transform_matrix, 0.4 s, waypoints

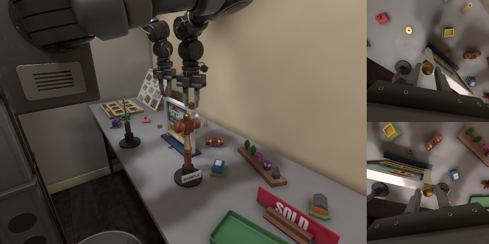R 496 -95 248, 0 0 -100, 39 -92 0, 35. L 517 135 248, 0 0 -100, 37 -93 0, 35. Camera 15 -683 489, 55 74 -39, 80 -61 -3
right matrix: 0.922 0.388 0.002 0.496 0.388 -0.922 -0.002 -0.095 0.001 0.003 -1.000 0.248; gripper: 0.035
left matrix: 0.930 0.368 0.004 0.517 0.368 -0.930 -0.001 0.135 0.003 0.002 -1.000 0.248; gripper: 0.035

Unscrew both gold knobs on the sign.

right matrix: 0.996 0.089 0.001 0.496 0.089 -0.996 -0.003 -0.095 0.001 0.003 -1.000 0.248; gripper: 0.000
left matrix: 0.998 0.060 0.002 0.517 0.060 -0.998 -0.004 0.134 0.002 0.004 -1.000 0.247; gripper: 0.000
